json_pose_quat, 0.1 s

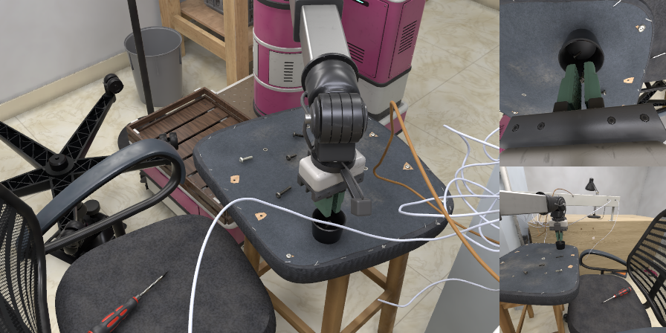R 513 657 731, 0 0 -100, 97 -22 0, 9. Camera 1015 1031 1399, -48 -55 -69, -75 67 -1
{"arm": {"position": [0.513, 0.657, 0.731], "rotation": [0.001, -0.782, -0.623, 0.001], "gripper": 0.009}}

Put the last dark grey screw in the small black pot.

{"arm": {"position": [0.512, 0.658, 0.729], "gripper": 0.000}}
